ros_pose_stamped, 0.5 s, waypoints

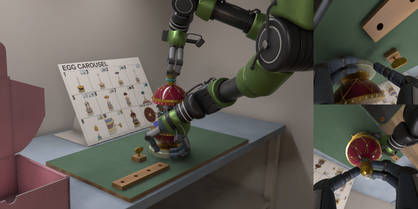R 517 27 257, 4 15 -99, -71 70 8, 20, tips 0 -19 130, 12 19 131, -12 18 131. L 485 90 32, 39 -8 -92, 69 68 23, 30, tips 0 24 130, 12 -23 130, -12 -23 131. Base. Camera -168 923 422, 62 -75 -22, -77 -64 3
right_pose: {position: {x: 0.5169, y: 0.0274, z: 0.2570}, orientation: {x: -0.384, y: 0.920, z: 0.064, w: 0.047}}
right_gripper: {position: 0.0202}
right_thumb: {thumb_x: 0.0000, thumb_y: -0.0190, thumb_z: 0.1298}
right_index: {index_x: 0.0115, index_y: 0.0186, index_z: 0.1311}
right_middle: {middle_x: -0.0115, middle_y: 0.0180, middle_z: 0.1311}
left_pose: {position: {x: 0.4847, y: 0.0897, z: 0.0318}, orientation: {x: 0.396, y: 0.896, z: 0.043, w: 0.198}}
left_gripper: {position: 0.0301}
left_thumb: {thumb_x: 0.0000, thumb_y: 0.0241, thumb_z: 0.1297}
left_index: {index_x: 0.0115, index_y: -0.0233, index_z: 0.1305}
left_middle: {middle_x: -0.0115, middle_y: -0.0230, middle_z: 0.1307}
base: {forward: 0.0000, left: 0.0000, turn_left: 0.000}

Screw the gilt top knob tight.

right_pose: {position: {x: 0.5173, y: 0.0274, z: 0.2534}, orientation: {x: -0.295, y: 0.952, z: 0.059, w: 0.053}}
right_gripper: {position: 0.0024}
right_thumb: {thumb_x: 0.0000, thumb_y: -0.0059, thumb_z: 0.1217}
right_index: {index_x: 0.0115, index_y: 0.0084, index_z: 0.1260}
right_middle: {middle_x: -0.0115, middle_y: 0.0081, middle_z: 0.1261}
left_pose: {position: {x: 0.4828, y: 0.0916, z: 0.0248}, orientation: {x: 0.397, y: 0.896, z: 0.048, w: 0.192}}
left_gripper: {position: 0.0378}
left_thumb: {thumb_x: 0.0000, thumb_y: 0.0242, thumb_z: 0.1292}
left_index: {index_x: 0.0115, index_y: -0.0231, index_z: 0.1309}
left_middle: {middle_x: -0.0115, middle_y: -0.0373, middle_z: 0.1377}
base: {forward: 0.0002, left: -0.0002, turn_left: 0.000}
